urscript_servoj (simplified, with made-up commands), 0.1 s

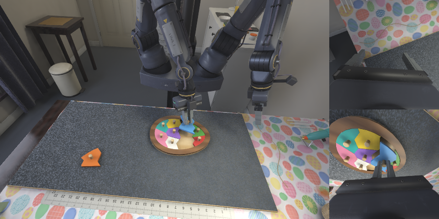R joints -38 48 -7 113 -46 18 47, 416 35 78, 26 15 -95, -48 88 0, 13. L joints -13 20 -22 125 -59 35 106, 385 329 134, 16 32 -93, 91 -42 0, 110. Torso joints 500. Base. Camera 870 -42 593, -71 -4 -71, -8 100 3
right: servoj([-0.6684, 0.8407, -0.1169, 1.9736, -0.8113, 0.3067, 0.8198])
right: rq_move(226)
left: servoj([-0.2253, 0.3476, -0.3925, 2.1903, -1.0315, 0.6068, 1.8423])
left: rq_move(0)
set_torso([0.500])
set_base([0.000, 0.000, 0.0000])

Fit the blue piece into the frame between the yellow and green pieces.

right: servoj([-0.6799, 0.8655, -0.1363, 1.9677, -0.8149, 0.2864, 0.8381])
right: rq_move(254)
set_base([0.000, 0.000, 0.0001])
